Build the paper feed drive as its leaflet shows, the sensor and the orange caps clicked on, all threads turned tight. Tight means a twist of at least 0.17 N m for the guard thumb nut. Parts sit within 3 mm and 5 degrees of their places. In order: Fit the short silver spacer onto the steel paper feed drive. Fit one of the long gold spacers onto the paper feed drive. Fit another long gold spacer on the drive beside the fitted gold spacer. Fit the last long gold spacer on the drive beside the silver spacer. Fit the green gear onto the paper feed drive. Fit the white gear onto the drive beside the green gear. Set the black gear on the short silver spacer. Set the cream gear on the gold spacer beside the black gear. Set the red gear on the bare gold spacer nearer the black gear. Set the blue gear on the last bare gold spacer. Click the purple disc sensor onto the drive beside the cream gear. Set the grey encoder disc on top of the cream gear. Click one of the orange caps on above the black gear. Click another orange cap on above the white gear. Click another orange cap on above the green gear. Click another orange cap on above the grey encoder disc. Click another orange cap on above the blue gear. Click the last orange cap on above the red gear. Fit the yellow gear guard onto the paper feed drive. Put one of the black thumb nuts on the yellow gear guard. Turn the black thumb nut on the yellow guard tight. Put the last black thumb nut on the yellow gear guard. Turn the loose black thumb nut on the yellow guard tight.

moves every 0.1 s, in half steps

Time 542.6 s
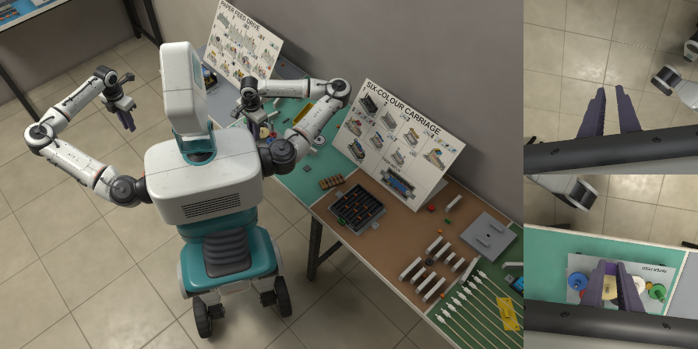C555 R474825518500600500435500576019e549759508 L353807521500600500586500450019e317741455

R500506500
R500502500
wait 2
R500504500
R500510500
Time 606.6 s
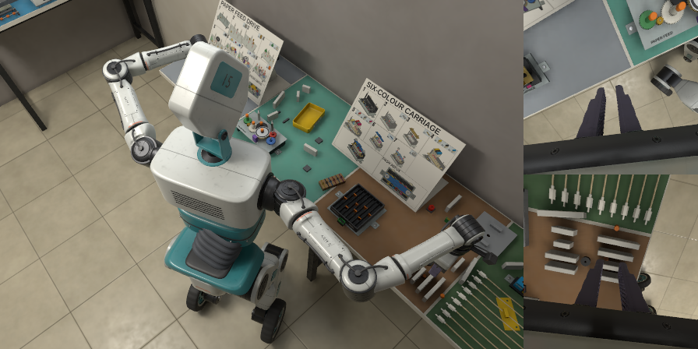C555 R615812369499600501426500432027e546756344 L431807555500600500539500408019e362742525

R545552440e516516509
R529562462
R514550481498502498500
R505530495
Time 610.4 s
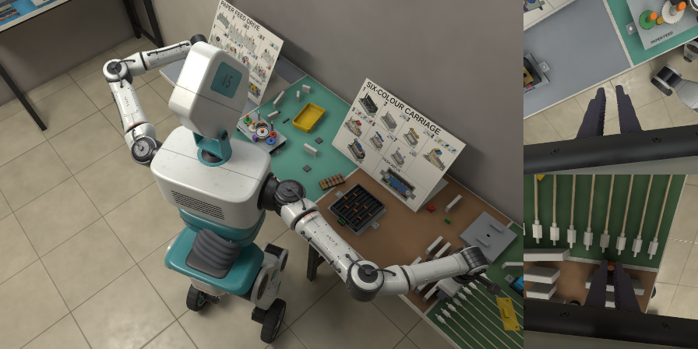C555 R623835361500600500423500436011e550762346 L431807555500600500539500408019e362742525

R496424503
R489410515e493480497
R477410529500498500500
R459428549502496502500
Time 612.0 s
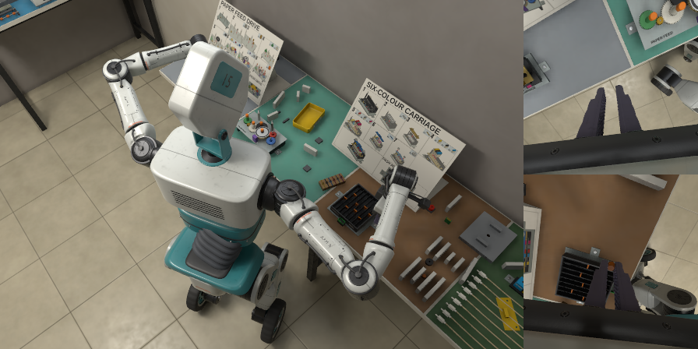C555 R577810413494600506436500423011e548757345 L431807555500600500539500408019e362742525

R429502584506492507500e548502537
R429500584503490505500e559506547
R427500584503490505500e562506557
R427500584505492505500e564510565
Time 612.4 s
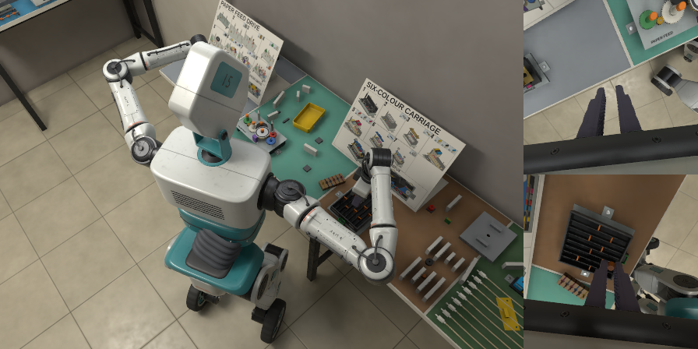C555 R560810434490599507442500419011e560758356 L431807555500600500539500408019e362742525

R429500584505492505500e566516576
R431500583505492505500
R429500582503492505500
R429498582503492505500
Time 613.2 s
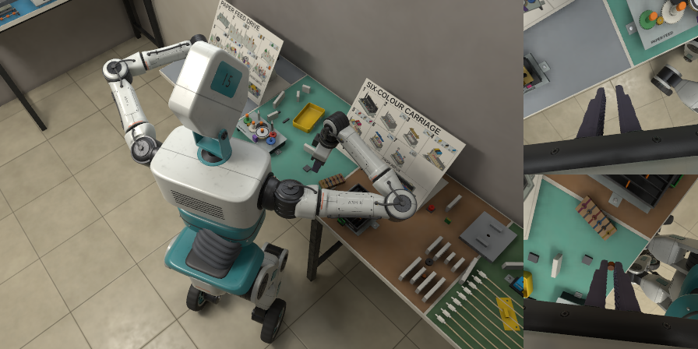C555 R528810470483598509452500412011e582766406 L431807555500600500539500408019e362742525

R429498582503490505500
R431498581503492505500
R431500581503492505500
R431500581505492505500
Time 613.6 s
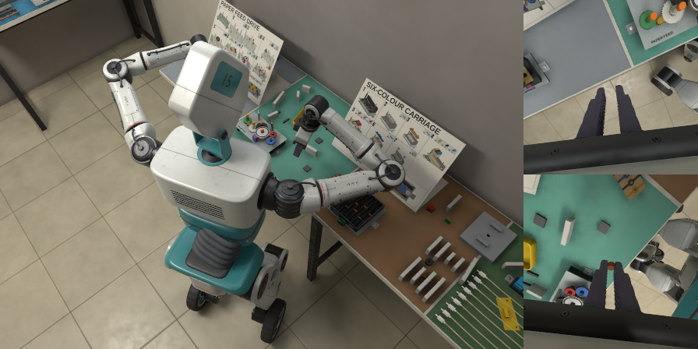C555 R512810488479597509458499409011e578769433 L431807555500600500539500408019e362742525

R431500581505492505500
R431502581503492505500
R432506579503492504500
R439518571505494503500
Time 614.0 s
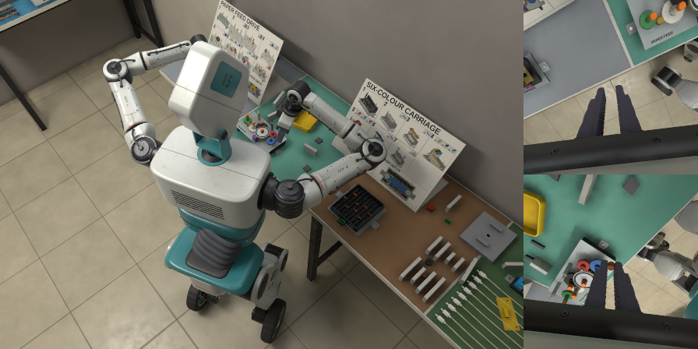C555 R499810503475597509464499407011e568770454 L431807555500600500539500408019e362742525

R451530559
R471532537502498502500
R489528516
R499516506
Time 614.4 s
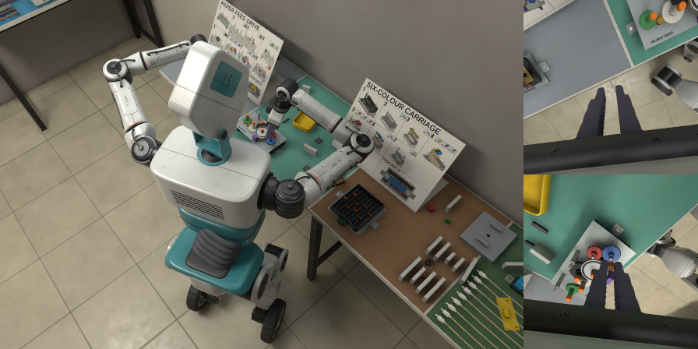C555 R489817514474596509466500406011e562773461 L431807555500600500539500408019e362742525

hold
hold
hold
R502506498
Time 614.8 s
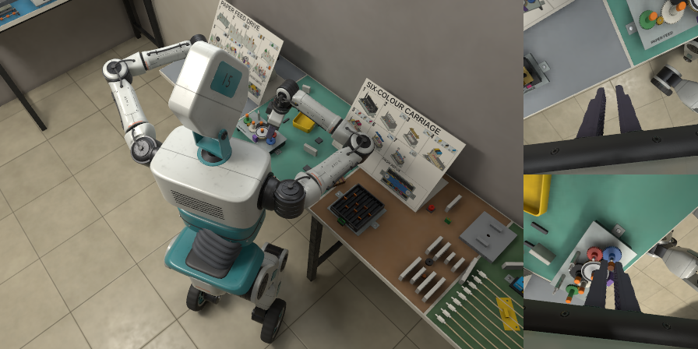C555 R489817514474596510466500406011e562773461 L431807555500600500539500408019e362742525

R504512497
R502512500
R500510500
R500510500
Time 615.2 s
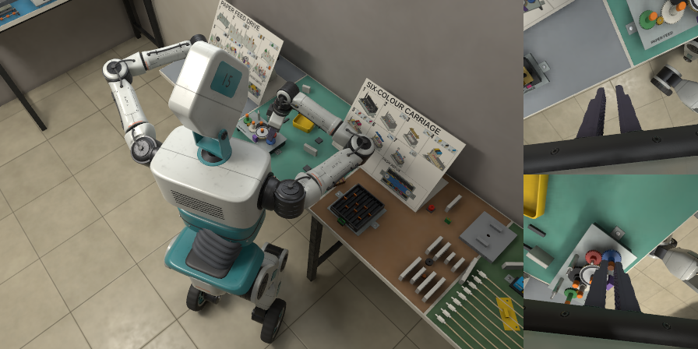C555 R490820514474596509466500406011e562775460 L431807555500600500539500408019e362742525

R500510500
R500510500
hold
hold
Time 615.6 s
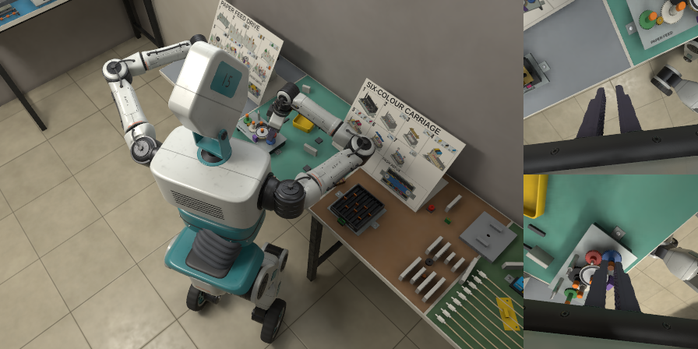C555 R490820514474596510466501406011e562775460 L431807555500600500539500408019e362742525

R502502500
R502492498
R502482498
R502480500
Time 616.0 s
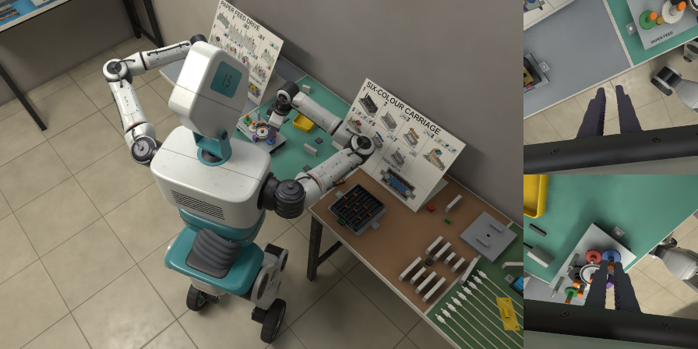C555 R490818514474596510466500406011e562774460 L431807555500600500539500408019e362742525

hold
R500498500
hold
hold
R500504500
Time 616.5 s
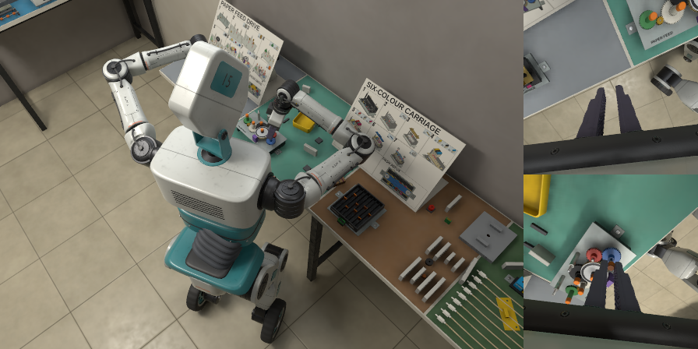C555 R490817514474596510466500406011e562774461 L431807555500600500539500408019e362742525

R498508500
R498510500
R498512500
R500512500
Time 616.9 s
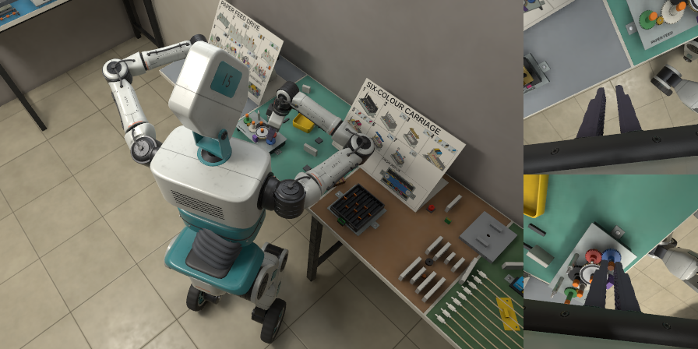C555 R489820514474596509466500406011e562775461 L431807555500600500539500408019e362742525

R500510500
hold
R502504498
hold
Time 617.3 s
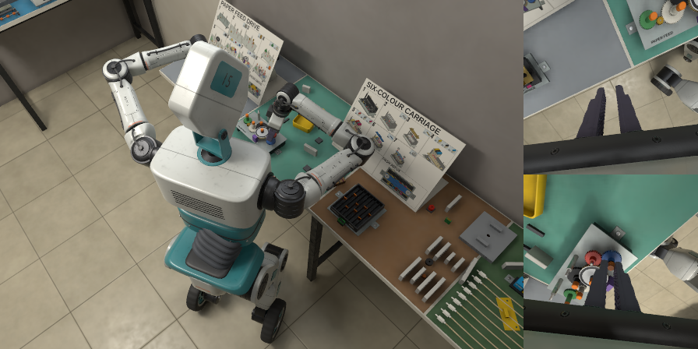C555 R489821514474596510466500406011e562775460 L431807555500600500539500408019e362742525

hold
R502506498
R502512498
R502516498
R502520498
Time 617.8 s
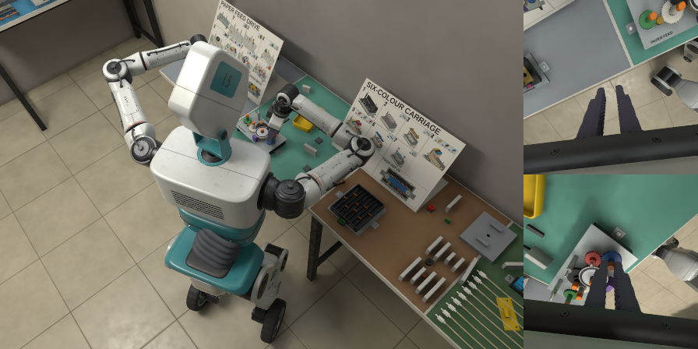C555 R489822514473596511466501406011e562776460 L431807555500600500539500408019e362742525

hold
hold
R502512498
R502504498
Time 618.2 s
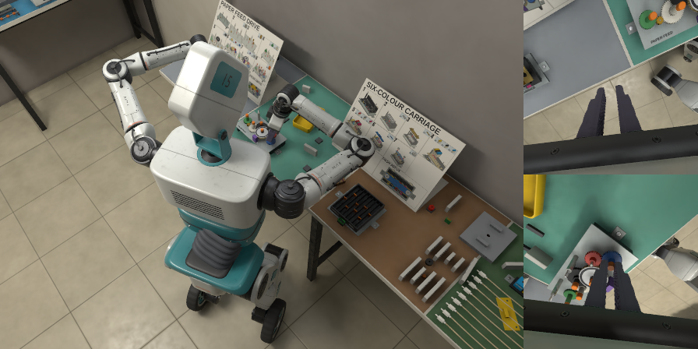C555 R489822514473596511466501406011e562776460 L431807555500600500539500408019e362742525

R502498498
R502492498
R502490498
hold
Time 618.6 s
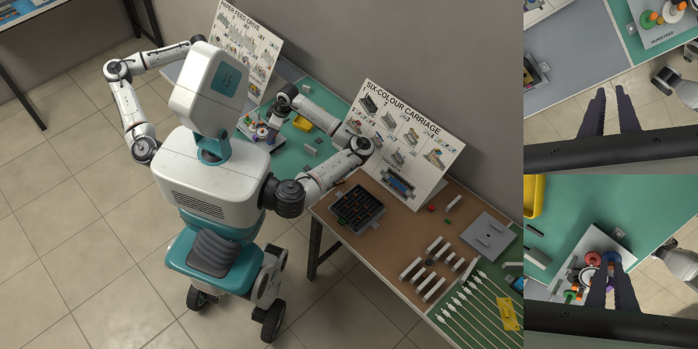C555 R489822514474596510466500406011e562776460 L431808556500600500539500408019e362742525

hold
R502490498500500500510
R502490498500500500508
hold
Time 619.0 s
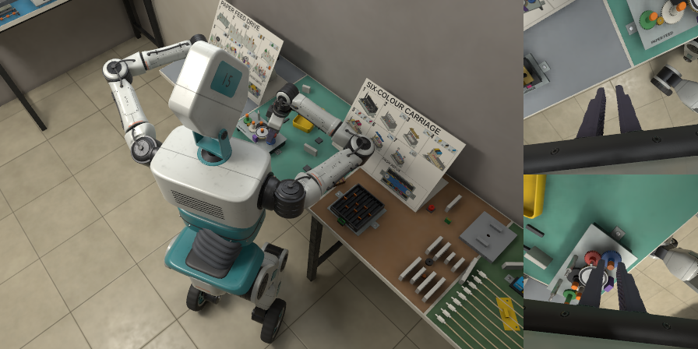C555 R489821514474596510466500406021e562776460 L431807555500600500539500408019e362742525

hold
R502492500
R502482498
R511468485
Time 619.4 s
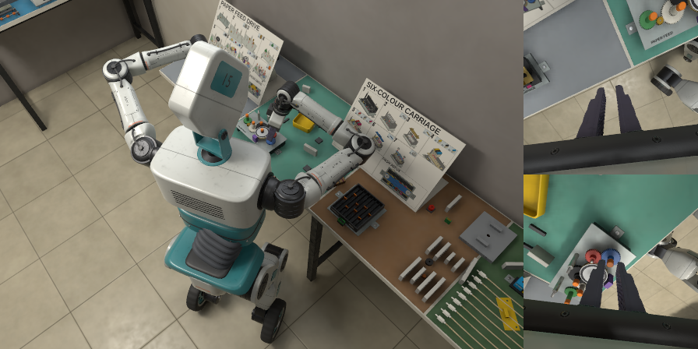C555 R490818513474596510466500406019e562774460 L431807555500600500539500408019e362742525

R530454465500496500500
R550458443500490498500
R563476426497486496500
R571490418497482495500
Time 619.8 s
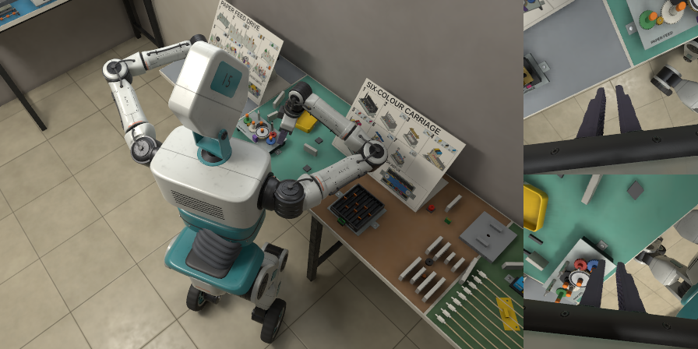C555 R500810502475596508472501404019e570771451 L431807555500600500539500408019e362742525

R575498416497480495500
R575500416497480495500
R573502416497480495500
R572502414497480495500
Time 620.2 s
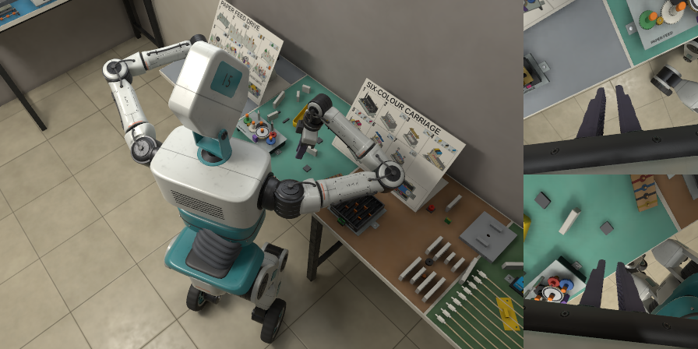C555 R518810482478597503488501401019e579770430 L431807555500600500539500408019e362742525

R574502414497480495500
R575502416499482494500
R575502416499482494500
R575500416499480494500
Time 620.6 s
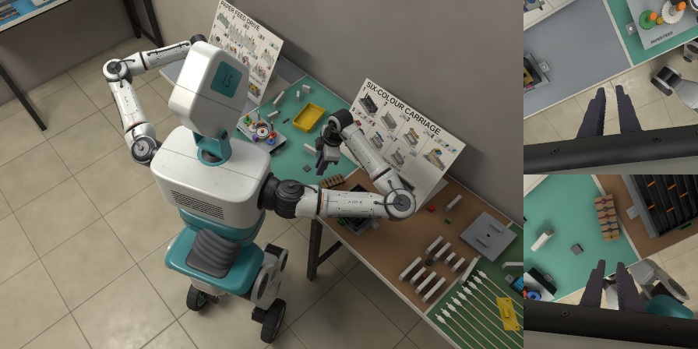C555 R535810463482598501502501400019e582768404 L431807555500600500539500408019e362742525

R575500416499480494500
R573502418499480494500
R573502418499480494500e460474392
R575500418498482492500
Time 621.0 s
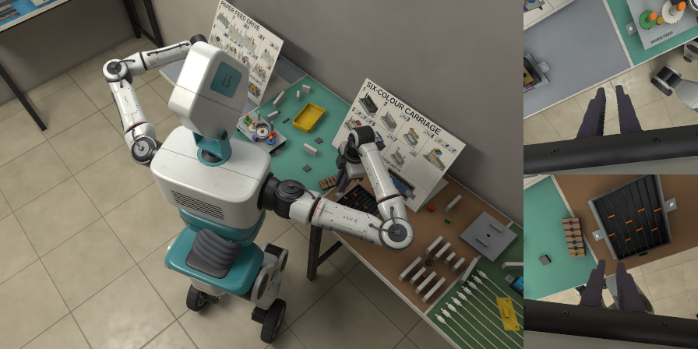C555 R549810447485599499516501401019e575761377 L431807555500600500539500408019e362742525

R573500416499482494500
R573500416499480494500
R575500418501480494500
R574500420501480494500
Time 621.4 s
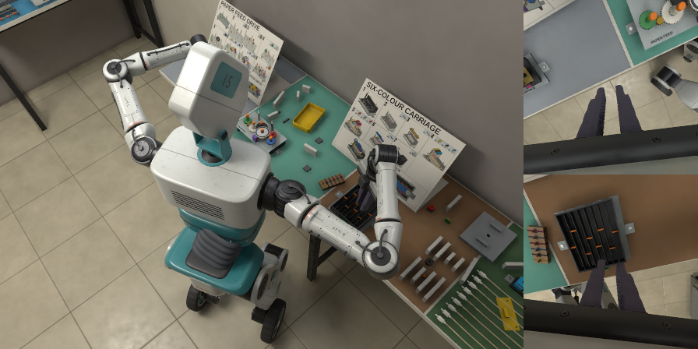C555 R568810426489599498531501405019e561756357 L431807555500600500539500408019e362742525

R574500420501480494500e443480448
R573500418501480494500
R575500418501480494500
R576500419501482494500
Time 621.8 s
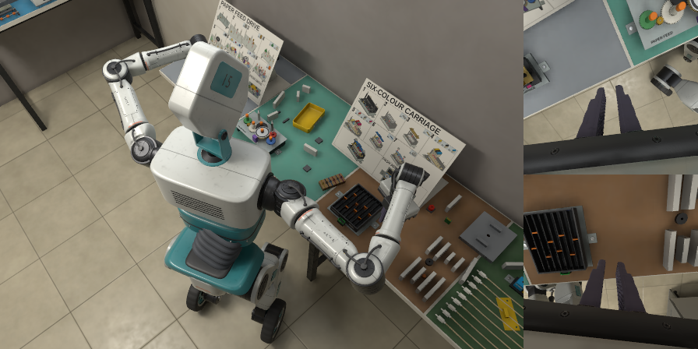C555 R582810410493600498543501410019e550753347 L431807555500600500539500408019e362742525

R574500420501482494500
R574500420501480494500e478508484
R576500419503480493500
R574508422503480493500
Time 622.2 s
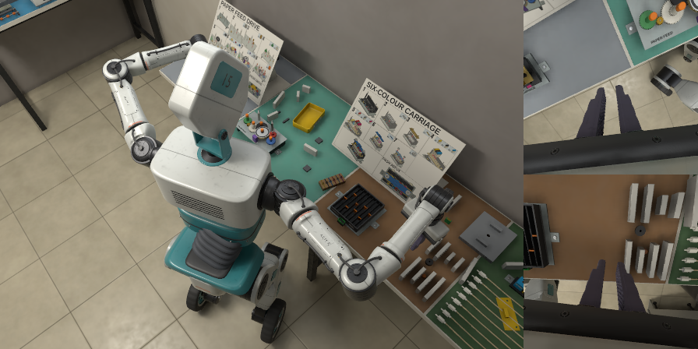C555 R600810390497600500557501418019e545754344 L431807555500600500539500408019e362742525

R572520424501480494500
R562538434501484496500e504512501
R545560452e509520502
R529562474499498496500e509518502
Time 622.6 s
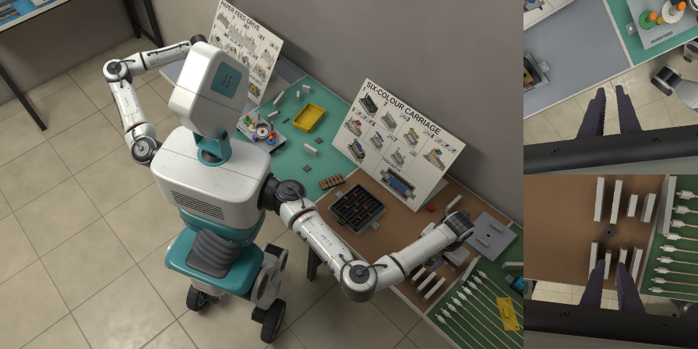C555 R612820377499600501564502423019e545756344 L431807555500600500539500408019e362742525

R515546491
R504526499
R500510502
hold
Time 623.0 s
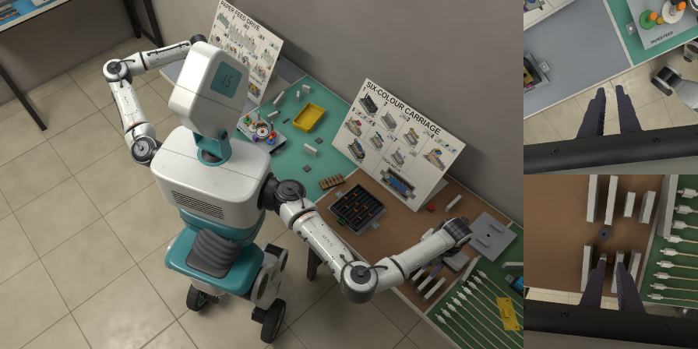C555 R613825376500600500564500424019e545758344 L431807555500600500539500408019e362742525

hold
hold
R510504500
R520510500
R527514503
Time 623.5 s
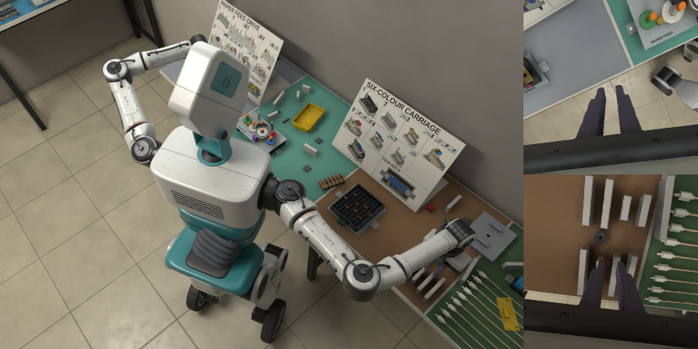C555 R616827376500600500564500423019e547758345 L431807555500600500539500408019e362742525

R527516503500498500500
R518518500
R506516501
R500514500
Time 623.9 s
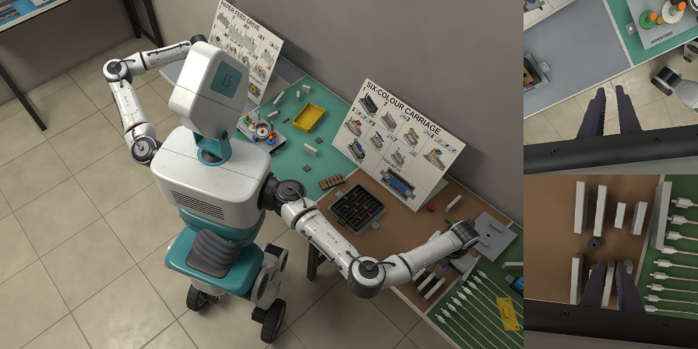C555 R619830377500600500565500424019e550759347 L431807555500600500539500408019e362742525

R500514500
hold
hold
hold
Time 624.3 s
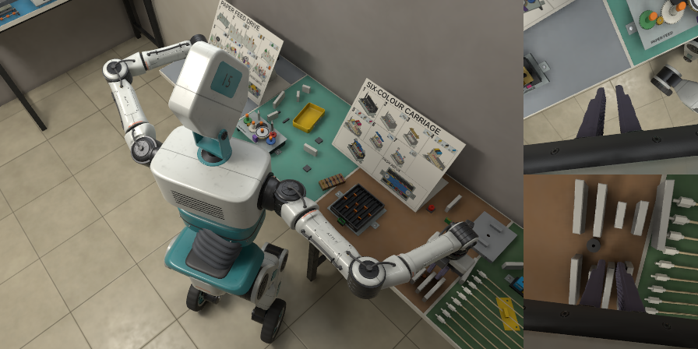C555 R619832377500600500565500424019e550759347 L431807555500600500539500408019e362742525

R500512500
R500526500
R498530498e504512501
R495528497
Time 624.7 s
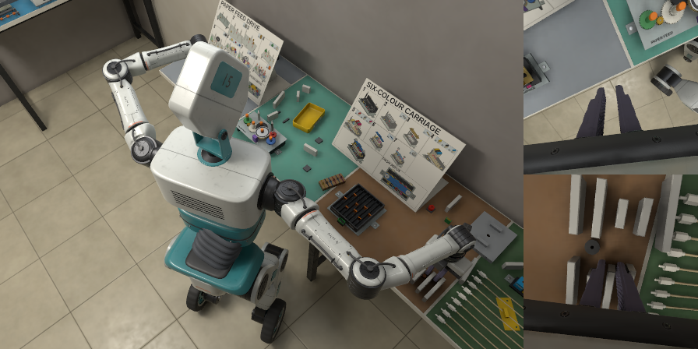C555 R619837377500600500565500424019e551760347 L431807555500600500539500408019e362742525

R490516492
R485506487
R485500485
R485500487
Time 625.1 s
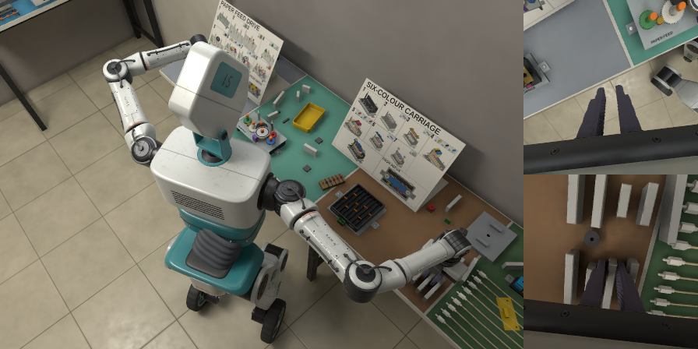C555 R616838374500600500565500424019e548760345 L431807555500600500539500408019e362742525

R483500487
R483500485
R483500485
R483500485
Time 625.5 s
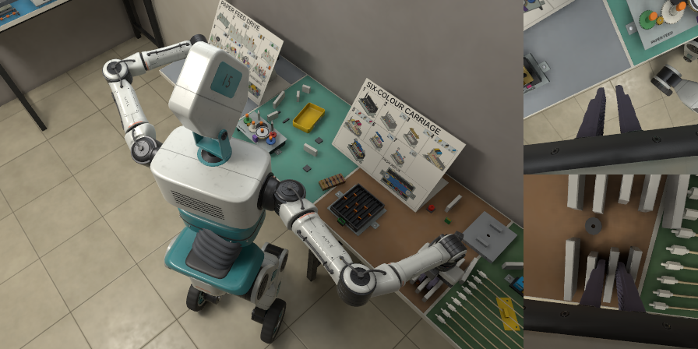C555 R612838371500600500565500424019e544760343 L431807555500600500539500408019e362742525

R483500487
R483500487e484504491
R485500487e484504491
R483500485e486502493
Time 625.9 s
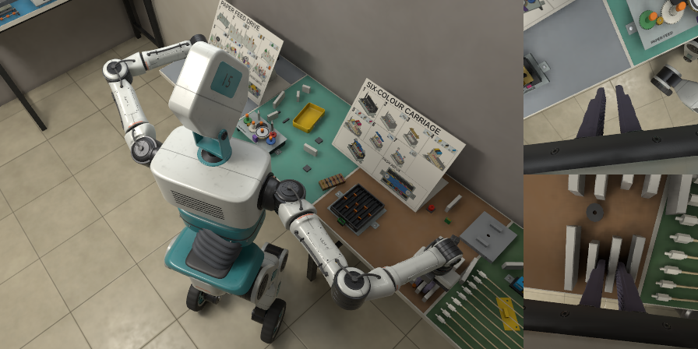C555 R609838368500600500565500424019e540760341 L431807555500600500539500408019e362742525

R483500487
R483500487
R485500487
R485498487
